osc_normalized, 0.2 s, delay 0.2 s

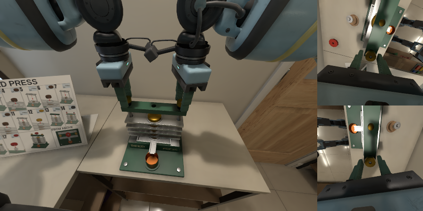R 446 -40 248, 0 0 -100, 97 25 0, 41. L 449 130 247, 0 0 -100, -100 -8 0, 41. Base. Head 5 42. Camera 200 7 450, 74 7 -67, 9 -100 0

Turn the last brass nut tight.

[0.000, 0.000, 0.000, 0.000, 0.000, 0.000, 0.66, -0.003, -0.001, -0.001, 0.000, 0.000, 0.000, 0.66, 0.000, 0.000, 0.000, 0.000, 0.000]
